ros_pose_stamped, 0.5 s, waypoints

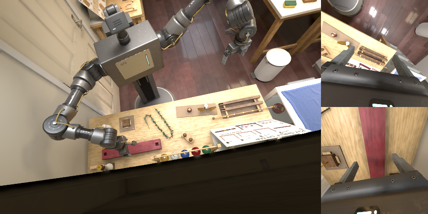R 512 -282 104, -1 0 -100, 99 -10 -1, 98. L 360 531 342, 0 0 -100, 0 100 0, 110. Base. Camera 777 -4 1104, -40 3 -92, 40 91 -14
right_pose: {position: {x: 0.5124, y: -0.2821, z: 0.1035}, orientation: {x: -0.743, y: -0.669, z: 0.003, w: 0.001}}
right_gripper: {position: 0.0980}
left_pose: {position: {x: 0.3596, y: 0.5305, z: 0.3415}, orientation: {x: 0.000, y: 1.000, z: 0.000, w: 0.000}}
left_gripper: {position: 0.1100}
base: {forward: 0.0000, left: 0.0000, turn_left: 0.000}

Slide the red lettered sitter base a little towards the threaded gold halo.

right_pose: {position: {x: 0.5159, y: -0.2844, z: 0.0683}, orientation: {x: -0.788, y: -0.615, z: 0.002, w: 0.000}}
left_pose: {position: {x: 0.3594, y: 0.5301, z: 0.3418}, orientation: {x: 0.000, y: 1.000, z: 0.000, w: 0.000}}
